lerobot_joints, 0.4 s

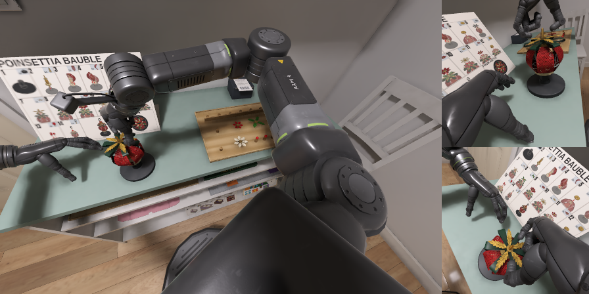R joints 108 37 -96 113 71 -65 78, 486 -42 954, -11 21 -97, 98 16 -8, 29, tips 16 16 107, 16 77 108, 6 43 74, -10 40 66, -21 39 59. L joints 67 21 -43 51 106 -86 -48, 563 85 861, -37 -39 -84, -31 91 -29, 96, tips 15 12 123, 21 -106 124, 4 -106 125, -13 -107 122, -28 -104 102. Torso joints 230. Base. Head -43 49. Camera 100 -53 1308, 40 -44 -80, -67 -74 7
{"right_j1.pos": 107.6, "right_j2.pos": 36.6, "right_j3.pos": -96.0, "right_j4.pos": 112.8, "right_j5.pos": 71.2, "right_j6.pos": -65.1, "right_j7.pos": 78.1, "right_grip.pos": 30, "right_thumb_x.pos": 16.1, "right_thumb_y.pos": 16.5, "right_thumb_z.pos": 107.2, "right_index_x.pos": 16.0, "right_index_y.pos": 77.1, "right_index_z.pos": 107.7, "right_middle_x.pos": 6.4, "right_middle_y.pos": 43.4, "right_middle_z.pos": 73.7, "right_ring_x.pos": -10.1, "right_ring_y.pos": 39.9, "right_ring_z.pos": 66.0, "right_little_x.pos": -21.2, "right_little_y.pos": 39.0, "right_little_z.pos": 59.5, "left_j1.pos": 66.9, "left_j2.pos": 20.9, "left_j3.pos": -43.3, "left_j4.pos": 50.9, "left_j5.pos": 105.9, "left_j6.pos": -85.9, "left_j7.pos": -48.3, "left_grip.pos": 100, "left_thumb_x.pos": 15.1, "left_thumb_y.pos": 12.0, "left_thumb_z.pos": 123.1, "left_index_x.pos": 21.1, "left_index_y.pos": -105.7, "left_index_z.pos": 124.2, "left_middle_x.pos": 4.0, "left_middle_y.pos": -106.2, "left_middle_z.pos": 125.3, "left_ring_x.pos": -12.5, "left_ring_y.pos": -106.9, "left_ring_z.pos": 121.5, "left_little_x.pos": -28.1, "left_little_y.pos": -104.4, "left_little_z.pos": 102.2, "t1.pos": 229.6, "forward.pos": 0.0, "left.pos": 0.0, "turn_left.pos": 0.0, "pan.pos": -42.5, "tilt.pos": 49.0}

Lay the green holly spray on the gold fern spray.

{"right_j1.pos": 110.3, "right_j2.pos": 36.4, "right_j3.pos": -93.5, "right_j4.pos": 111.7, "right_j5.pos": 75.6, "right_j6.pos": -67.6, "right_j7.pos": 75.9, "right_grip.pos": 30, "right_thumb_x.pos": 16.1, "right_thumb_y.pos": 16.5, "right_thumb_z.pos": 107.2, "right_index_x.pos": 15.9, "right_index_y.pos": 77.0, "right_index_z.pos": 107.6, "right_middle_x.pos": 6.5, "right_middle_y.pos": 43.4, "right_middle_z.pos": 73.3, "right_ring_x.pos": -10.2, "right_ring_y.pos": 39.8, "right_ring_z.pos": 66.1, "right_little_x.pos": -20.9, "right_little_y.pos": 39.1, "right_little_z.pos": 59.4, "left_j1.pos": 66.9, "left_j2.pos": 20.9, "left_j3.pos": -43.3, "left_j4.pos": 50.9, "left_j5.pos": 105.9, "left_j6.pos": -85.9, "left_j7.pos": -48.3, "left_grip.pos": 100, "left_thumb_x.pos": 15.1, "left_thumb_y.pos": 12.0, "left_thumb_z.pos": 123.1, "left_index_x.pos": 21.1, "left_index_y.pos": -105.7, "left_index_z.pos": 124.2, "left_middle_x.pos": 4.0, "left_middle_y.pos": -106.2, "left_middle_z.pos": 125.3, "left_ring_x.pos": -12.5, "left_ring_y.pos": -106.9, "left_ring_z.pos": 121.5, "left_little_x.pos": -28.1, "left_little_y.pos": -104.4, "left_little_z.pos": 102.2, "t1.pos": 229.6, "forward.pos": 0.0, "left.pos": 0.1, "turn_left.pos": 0.0, "pan.pos": -42.5, "tilt.pos": 49.0}
